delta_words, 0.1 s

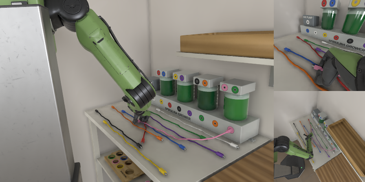R -23 503 1090, -33 88 34, 72 0 70, 6, tips 18 31 106, 18 61 108, 7 43 75, -10 40 66. Base. Camera 508, -2 28 96, 100 6 0

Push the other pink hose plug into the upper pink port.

R right 0 tipaway 0 close 4t500503500i500495500m500500500r500500500 B500500500
